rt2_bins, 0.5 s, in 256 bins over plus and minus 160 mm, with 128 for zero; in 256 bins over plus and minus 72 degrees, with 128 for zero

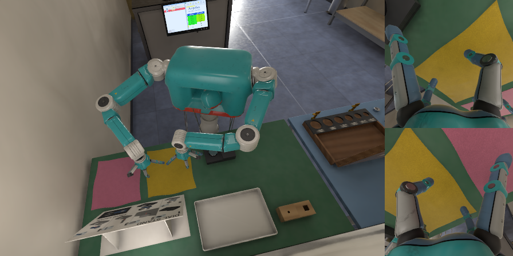R 474 -257 67, 1 0 -100, -86 -51 0, 76, tips 0 -45 123, 93 0 111, 0 44 123, -93 0 111. L 383 -63 76, -1 0 -100, 87 50 -1, 76, tips 0 45 123, 93 0 111, 0 -45 123, -97 0 108. Base. Camera 784 141 980, -55 -19 -81, -24 97 -7

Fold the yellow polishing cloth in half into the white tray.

0 128 128 128 128 128 128 101 128 128 128 128 128 128 128 128 128 128 128 128 128 128 123 128 128 128 101 128 128 128 128 128 128 128 128 128 128 128 128 128 128 128
